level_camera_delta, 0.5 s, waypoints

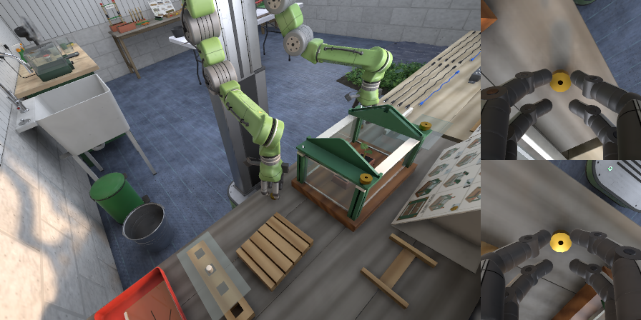R 14 614 485, 0 100 0, 32 0 95, 19, tips 19 -17 147, 18 17 147, -18 17 147, -18 -17 147. L 430 614 817, 0 100 0, -5 0 100, 18, tips 18 17 146, 18 -17 147, -18 -17 147, -18 17 147. Base. Camera 661, -11 68 73, 99 17 0

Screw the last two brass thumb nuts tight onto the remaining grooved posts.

R501527501500500500486t500507500i500493500m500493501r500507500 L499527500500500500487t500494500i500507500m500507500r500493500 B500500500
